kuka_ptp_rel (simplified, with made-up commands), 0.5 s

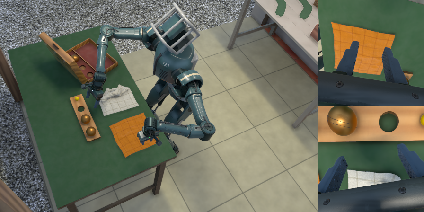R joints 97 23 -111 89 -103 60 -120, 563 -72 108, 37 8 -93, 20 -98 0, 85. L joints 102 79 -88 106 101 -100 -62, 394 393 238, 0 -9 -100, 100 -1 0, 40. Torso joints 387. Base. Camera 789 1070 1748, -31 -47 -83, -89 45 8

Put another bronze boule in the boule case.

R: PTP_REL {A1 -4.28, A2 -12.72, A3 3.01, A4 -20.29, A5 5.43, A6 -0.46, A7 -12.88}
